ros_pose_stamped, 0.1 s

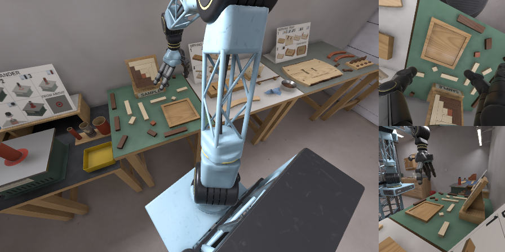R 619 -241 252, -1 1 -100, -4 100 1, 114, tips 0 -72 176, 30 125 157, 0 65 178, -30 125 157. Base. Camera -2 157 748, 48 -38 -79, -62 -78 0
pose: {position: {x: 0.6186, y: -0.2406, z: 0.2524}, orientation: {x: 0.020, y: -1.000, z: -0.007, w: 0.003}}
gripper: {position: 0.1138}
thumb: {thumb_x: 0.0000, thumb_y: -0.0723, thumb_z: 0.1762}
index: {index_x: 0.0303, index_y: 0.1248, index_z: 0.1569}
middle: {middle_x: 0.0000, middle_y: 0.0648, middle_z: 0.1779}
ring: {ring_x: -0.0303, ring_y: 0.1248, ring_z: 0.1569}
base: {forward: 0.0000, left: 0.0000, turn_left: 0.000}

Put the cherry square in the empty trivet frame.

pose: {position: {x: 0.6182, y: -0.2061, z: 0.2318}, orientation: {x: 0.029, y: -0.999, z: -0.012, w: 0.001}}
gripper: {position: 0.0971}
thumb: {thumb_x: 0.0000, thumb_y: -0.0648, thumb_z: 0.1758}
index: {index_x: 0.0303, index_y: 0.1252, index_z: 0.1567}
middle: {middle_x: 0.0000, middle_y: 0.0538, middle_z: 0.1780}
ring: {ring_x: -0.0303, ring_y: 0.1252, ring_z: 0.1567}
base: {forward: -0.0003, left: 0.0000, turn_left: 0.000}
